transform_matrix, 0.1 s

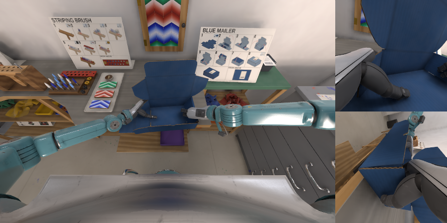R 447 -122 30, 60 4 -80, 4 100 8, 32, tips 15 25 124, 21 71 125, 4 73 125. L 472 74 17, 7 -86 -51, -98 4 -22, 76, tips 24 -6 126, 21 -98 125, 4 -96 125. Base. Head 0 57. Camera 127 1 539, 54 0 -84, 0 -100 0
right matrix: -0.799 0.043 0.600 0.447 0.081 0.996 0.036 -0.122 -0.596 0.078 -0.799 0.030; gripper: 0.032; thumb: 0.015 0.025 0.124; index: 0.021 0.071 0.125; middle: 0.004 0.073 0.125
left matrix: -0.208 -0.975 0.074 0.472 -0.513 0.045 -0.857 0.074 0.833 -0.216 -0.510 0.017; gripper: 0.076; thumb: 0.024 -0.006 0.126; index: 0.021 -0.098 0.125; middle: 0.004 -0.096 0.125
base: 0.000 0.000 0.000
head: 0.002 0.999

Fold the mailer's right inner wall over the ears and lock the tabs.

right matrix: -0.798 0.044 0.601 0.448 0.083 0.996 0.037 -0.122 -0.597 0.079 -0.799 0.029; gripper: 0.026; thumb: 0.015 0.030 0.123; index: 0.021 0.067 0.124; middle: 0.004 0.072 0.124
left matrix: -0.220 -0.973 0.067 0.468 -0.518 0.058 -0.853 0.070 0.826 -0.223 -0.517 0.012; gripper: 0.086; thumb: 0.015 0.004 0.125; index: 0.021 -0.097 0.126
head: 0.003 0.998
